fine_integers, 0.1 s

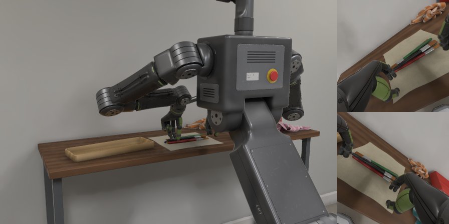R 351 -115 49, -1 8 -100, 100 1 -1, 31, tips 15 24 124, 24 69 126, 7 70 125, -10 40 66, -21 39 60. L 360 80 52, 0 -8 -100, -100 -2 0, 30, tips 14 -24 124, 24 -69 125, 6 -69 125, -10 -40 66, -21 -39 60. Base. Camera -835 729 376, 88 -45 -16, -46 -89 0
35140,-11455,4876,-21696,-21828,-821,3057,1451,2400,12439,2380,6943,12560,664,6971,12501,-990,4050,6606,-2112,3864,5976,35956,7996,5155,22001,-21652,885,2990,1448,-2435,12433,2372,-6939,12496,616,-6911,12512,-975,-3989,6590,-2103,-3928,5981,0,0,0

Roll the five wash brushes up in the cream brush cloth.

35016,-11461,4274,-21666,-21855,-808,3068,1466,2395,12437,2378,6948,12559,662,6977,12498,-992,4089,6632,-2085,3858,5981,35922,7944,4555,22000,-21655,890,3008,1462,-2474,12436,2376,-6988,12501,613,-6918,12509,-978,-3982,6577,-2163,-3937,5942,0,0,0
